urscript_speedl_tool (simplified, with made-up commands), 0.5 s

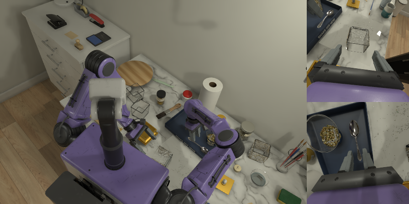R 283 1131 700, 19 96 -21, -72 -1 -69, 30. L 27 1087 614, 66 64 -39, -51 0 -86, 94. Base. Camera 1954, 4 77 64, 100 -5 0

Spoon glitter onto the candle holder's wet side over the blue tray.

right: speedl(in_tool([-0.007, 0.001, 0.043, 0.01, 0.00, -0.03]), a=5)
right: rq_move(175)
left: speedl(in_tool([-0.010, 0.000, 0.057, 0.01, 0.00, -0.01]), a=5)
left: rq_move(0)
set_base([0.000, 0.000, 0.000])
